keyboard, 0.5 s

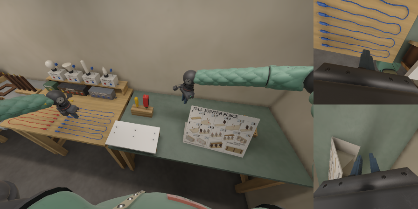R 202 615 601, 1 100 5, -33 -5 94, 21. L -574 680 503, 2 100 9, 98 0 -18, 0. Base. Camera 864, 0 74 68, 100 0 0

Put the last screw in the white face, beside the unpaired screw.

R> d146 f18 w2 k1
